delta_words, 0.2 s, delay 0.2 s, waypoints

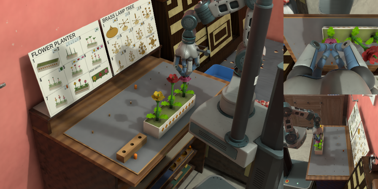R 212 884 1469, 0 100 0, -99 0 -16, 6, tips 0 -11 155, 12 0 155, 0 14 156, -13 0 156. Camera 1089, 0 57 82, 100 -1 0

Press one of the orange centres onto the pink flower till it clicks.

R down 5 cw 1 close 6t500518488i473500481m500470480r528500481
